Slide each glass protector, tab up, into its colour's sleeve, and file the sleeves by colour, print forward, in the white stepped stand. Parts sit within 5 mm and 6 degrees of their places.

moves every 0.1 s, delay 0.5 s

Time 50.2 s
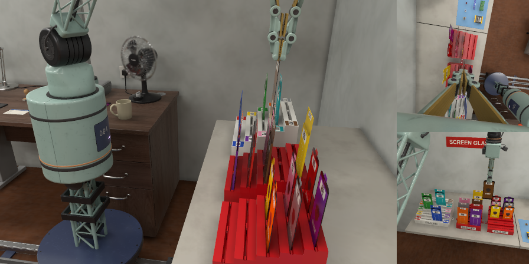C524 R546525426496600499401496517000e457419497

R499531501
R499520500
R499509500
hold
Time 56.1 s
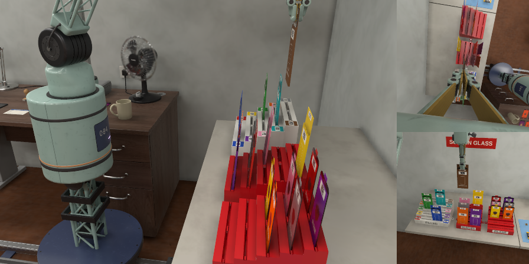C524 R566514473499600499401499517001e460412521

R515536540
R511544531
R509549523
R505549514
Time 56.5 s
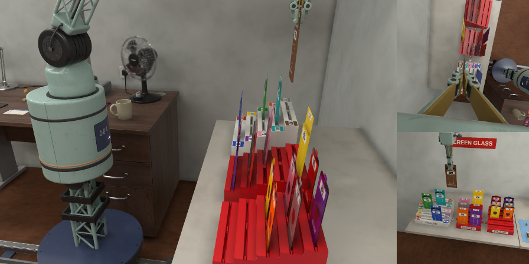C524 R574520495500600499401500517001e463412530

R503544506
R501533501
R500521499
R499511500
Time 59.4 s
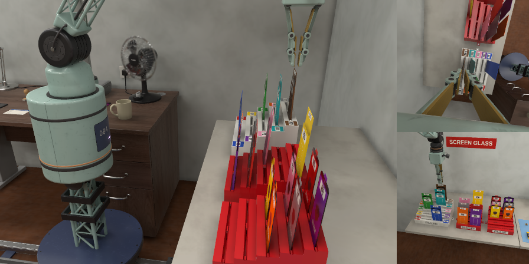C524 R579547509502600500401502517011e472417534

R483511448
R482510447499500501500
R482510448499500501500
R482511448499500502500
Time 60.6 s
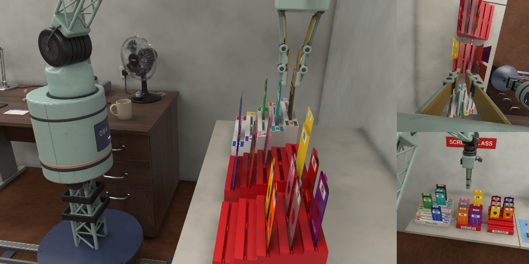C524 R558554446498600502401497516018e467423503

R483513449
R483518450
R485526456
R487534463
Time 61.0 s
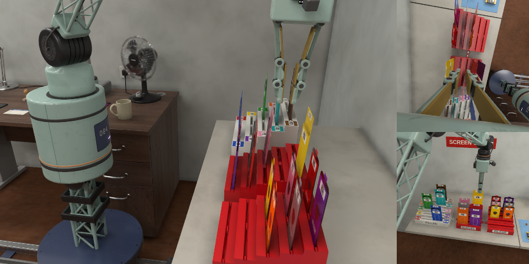C524 R552557427497600502401496516018e466429491

R491540476
R494540488
R498532497
R499521500
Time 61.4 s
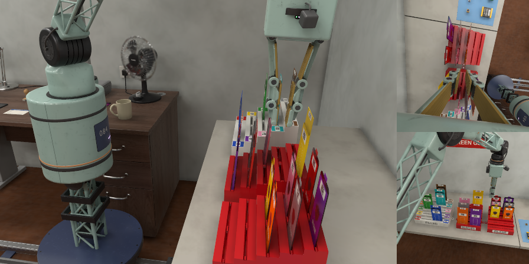C524 R544566405496600502401496516018e466437478

R500510501
hold
hold
hold
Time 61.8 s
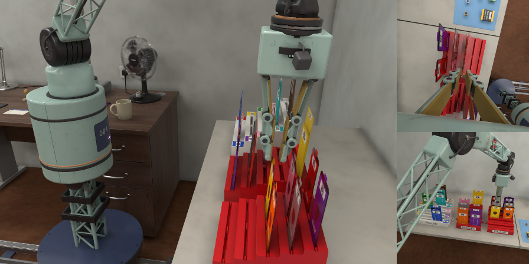C524 R542581400496600502401496516018e468444471

R500500500500500500482
hold
hold
hold
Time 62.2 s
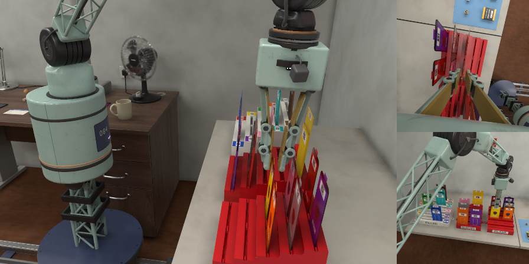C524 R542582400496600501401496516018e469444471

hold
hold
R501498500
R501491500500500500500
R502480500
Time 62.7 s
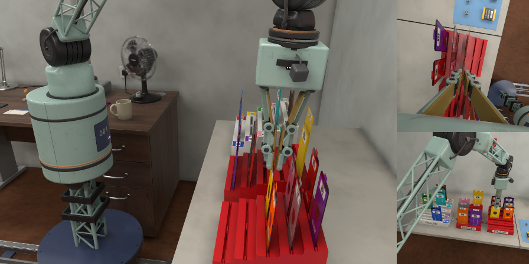C524 R542582400496600501401496516000e468444471

R502464500
R503455500
R505448502
R506447506
R510448510
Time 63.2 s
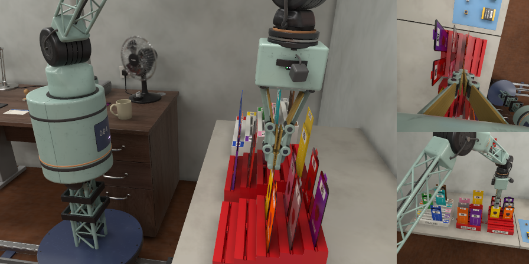C524 R542580400496600501401496516000e468442472

R513449514
R517452519
R520455523
R523458527
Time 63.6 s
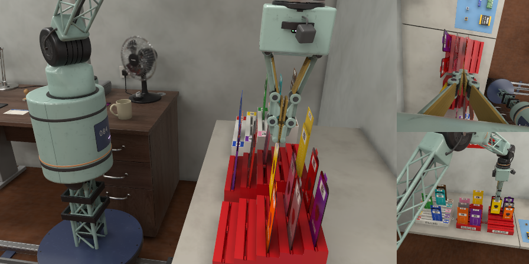C524 R543561401497600500401497516000e464436477

R525463530
R527467533
R528470535
R528476535
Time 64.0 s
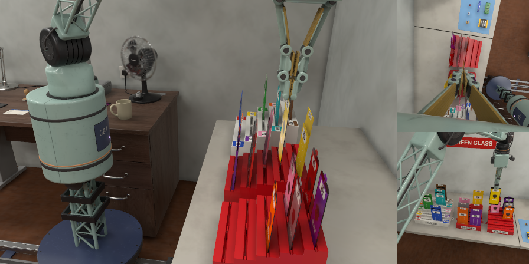C524 R549540407496600500401496516000e464432483

R525483532
R521496526
R515510519
R508525511
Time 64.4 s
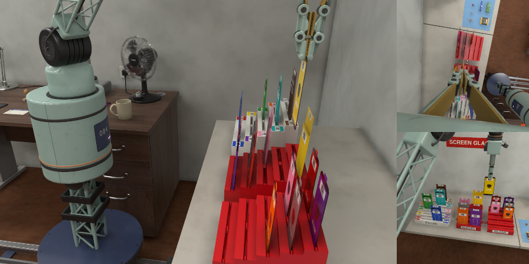C524 R559524419496600500401496516000e469431491

R503532505
R500529501
R499520500
R499509500
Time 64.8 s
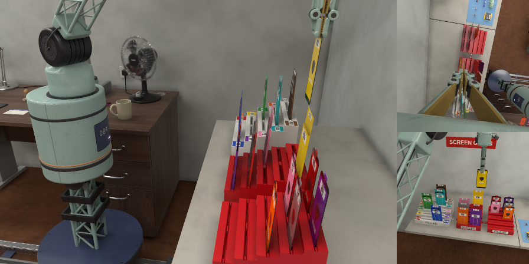C524 R569520432495600500401495516000e473432496

hold
hold
hold
R503507500
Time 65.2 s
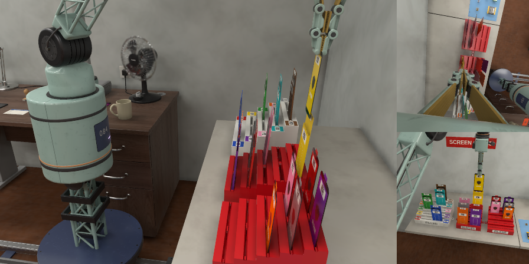C524 R570531434495600501401495516000e474433495

R505515499
R504522499
R501524500
R499531500500500500500
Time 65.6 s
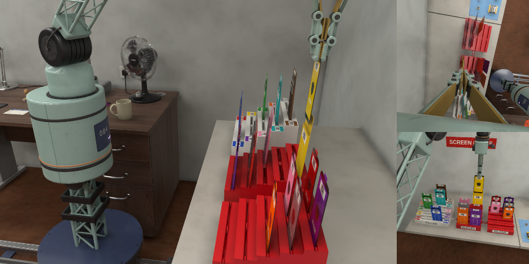C524 R570532434496600501401496516000e474432496

R499540500
R501544499500500501500
R502541500
R502533500
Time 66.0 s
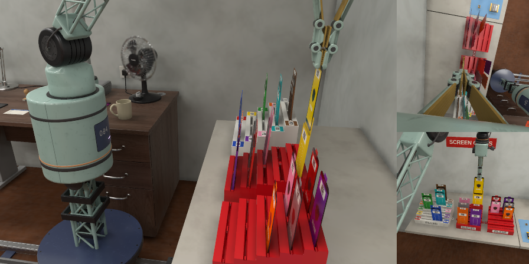C524 R571540433495600501401495516000e476435495

R502525500500500499509
R503515500
hold
hold
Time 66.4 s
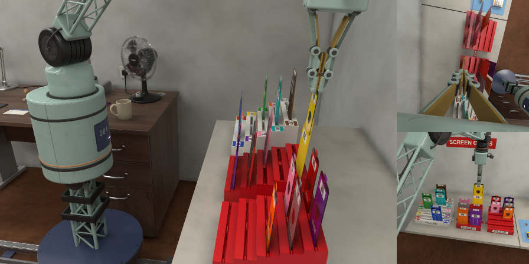C524 R571556433494600501402494516000e480439492

hold
hold
hold
R502510500
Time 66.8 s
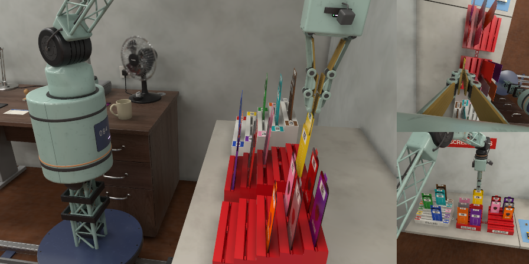C524 R571563433494600501402494516006e481441492

R501520500
R501524500
R501518500499500500490
R500510500
R498504501
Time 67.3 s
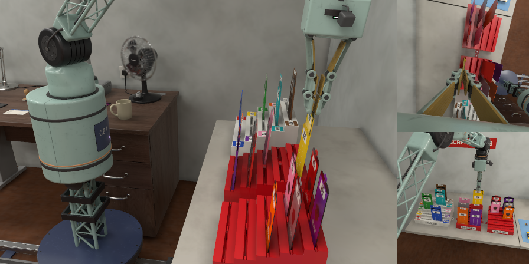C524 R571566433494600501402494516006e482441491

hold
hold
hold
hold
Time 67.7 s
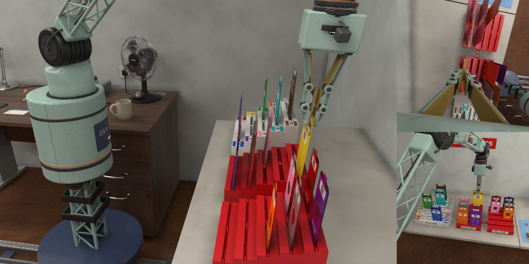C524 R570572433493600501402493516002e483443491

hold
R502490500
R502479500
R503460500
R502451502
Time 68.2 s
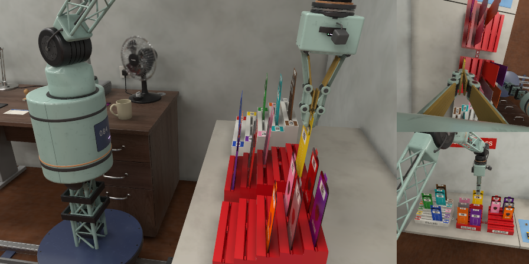C524 R569572434494600500402494516001e482442491

R501450509
R499457520501500500500
R496465535
R492473546500500500500
R491479552
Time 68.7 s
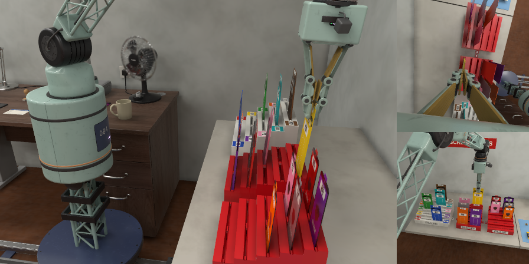C524 R570559434495600500402495516001e480438493

R491482554500500500500
R491483554501500499500
R490483556
R490482555
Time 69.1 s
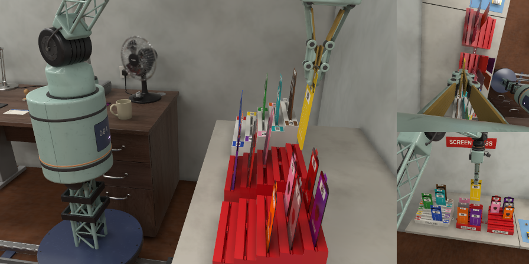C524 R569544446496600500401496516001e473428502

R491483555501500500500
R491484554
R490483555502500500500
R491484554502500500500
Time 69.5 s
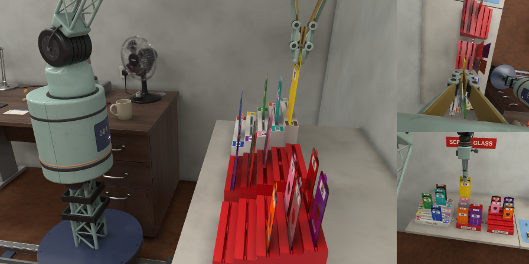C524 R565536469497600499401498516001e465417517

R491485555502500500500
R491488556
R491492556502500500500
R490498556501500499500
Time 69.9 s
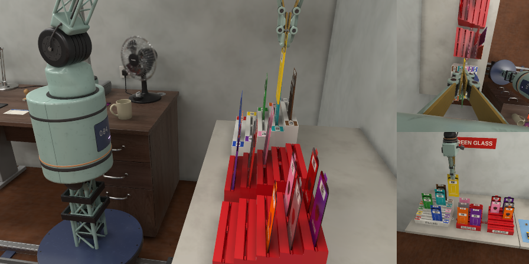C524 R561530489498600498401499516001e456408530

R491506555
R492519550
R494532542
R495544531
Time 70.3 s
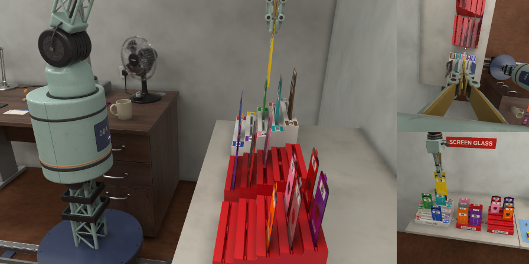C524 R557525514500600499401500517001e448402541

R498552520
R500557508502500500500
R500557502
R500552500
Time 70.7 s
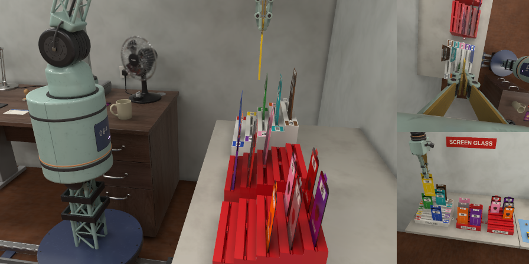C524 R553529533501600498401501516001e445400549

R500546499
R501534499
R500522499
R500510500
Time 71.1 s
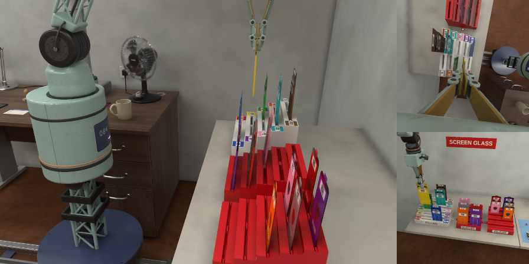C524 R553554540500600499401500516001e454405550

hold
hold
hold
hold
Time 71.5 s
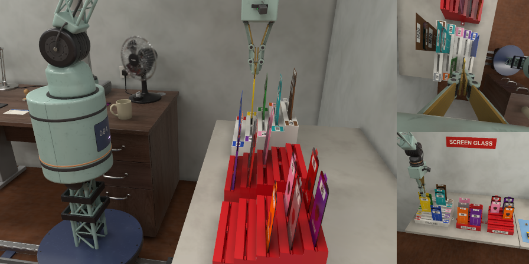C524 R553568540500600499401500516001e462409549

R501507500
R501515499
R501523499
R500525499
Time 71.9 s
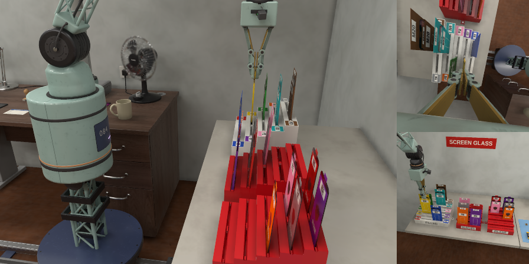C524 R553570540501600500401501516001e462409549

R500519500
R500511500500500499510
R500503500500500499509
hold
R500500500
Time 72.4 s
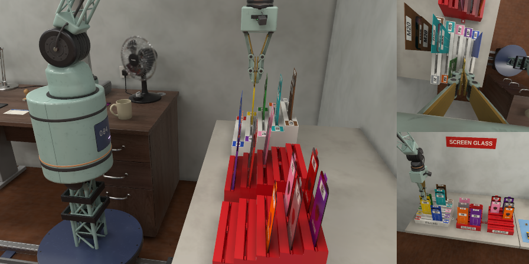C524 R553576540500600500401500516001e467412548

hold
hold
hold
hold
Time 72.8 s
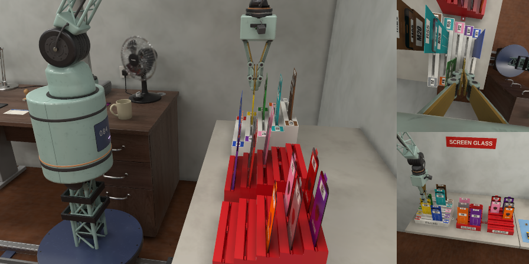C524 R553581540501600500401501516009e468413548

R500490500
R500477500500500500508
R499462499
R499456496
R499459485
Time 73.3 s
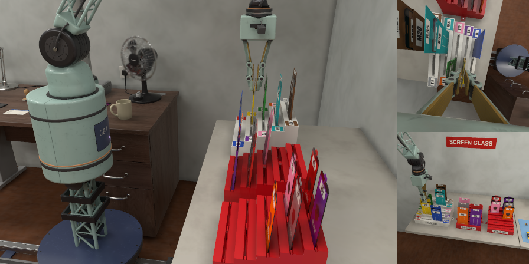C524 R553580540501600500401501516010e468413548

R498470472
R497485457
R495495446
R495501441500500501500
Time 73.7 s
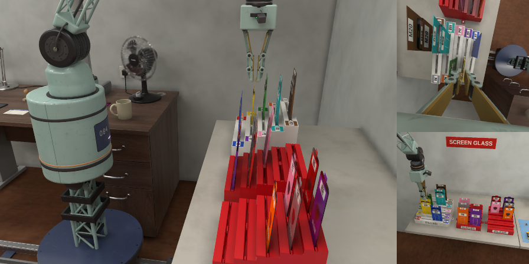C524 R553567539502600499401502516018e460408549

R495502440500500502500
R494503440
R494503439
R494503440498500501500
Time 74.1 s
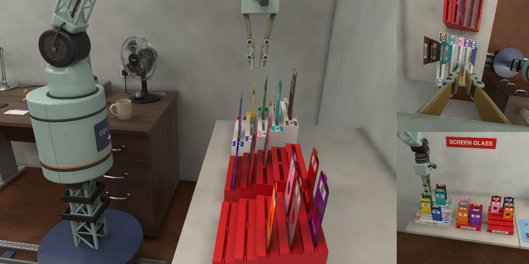C524 R551559520501600500401501516018e456406542

R495503440
R496504440498500501500
R494504440
R495503440498500501500
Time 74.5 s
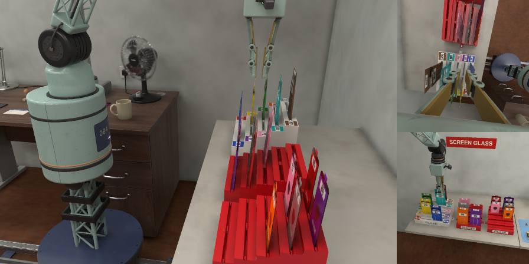C524 R549560496500600502401499516018e457409529

R495503439
R495503439498500501500
R494503439
R495504440498500501500
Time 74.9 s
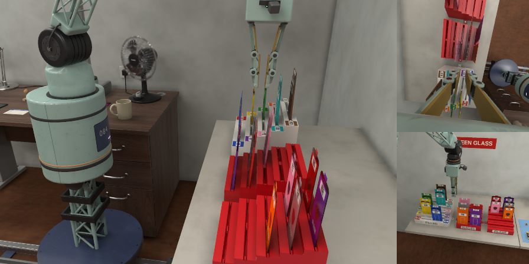C524 R547561471499600502401498516018e459413517

R495504440
R495504440
R494503440498500501500
R495503440
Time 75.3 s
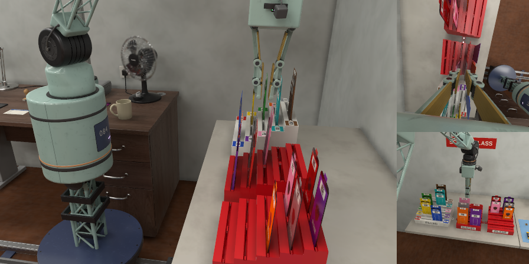C524 R545561450498600502401497516018e461419503

R495504440
R495504440
R495504440
R495505439
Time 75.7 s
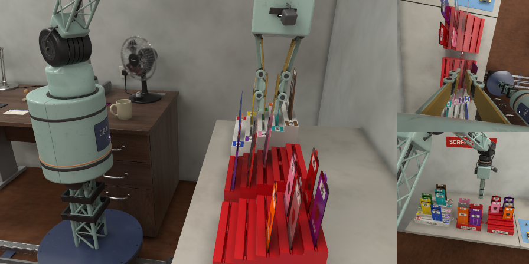C524 R543562425496600502401496516018e463427489

R495506441
R496513448
R496522457
R497533472
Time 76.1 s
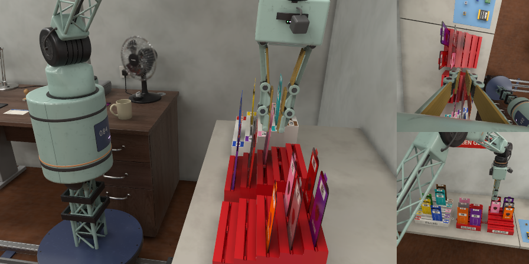C524 R541563400496600502401495516018e464438475

R498538486
R499533497
R500524500
R500512501
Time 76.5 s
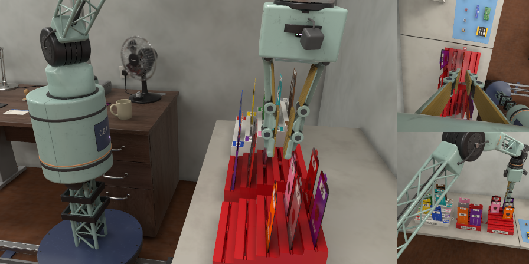C524 R539568379495600503401495516018e466451461

hold
hold
hold
R501501500500500500482
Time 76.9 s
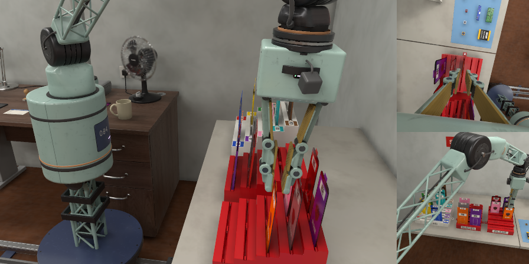C524 R538582375496600501401495516018e467457457

R500500500
R500500500
hold
R501498500
